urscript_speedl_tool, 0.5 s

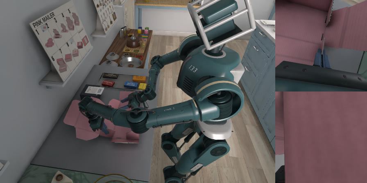R -98 820 894, -83 54 11, -13 0 -99, 66. L -165 806 668, 38 93 -2, -3 -1 -100, 2. Base. Camera 869, 0 62 78, 100 0 0

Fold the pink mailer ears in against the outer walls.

speedl(in_tool([0.000, 0.000, 0.000, 0.00, 0.00, 0.00]), a=5) # right
rq_move(102) # right
speedl(in_tool([0.024, -0.003, 0.003, 0.00, -0.38, 0.00]), a=5) # left
rq_move(255) # left
set_base([0.000, 0.000, 0.000])
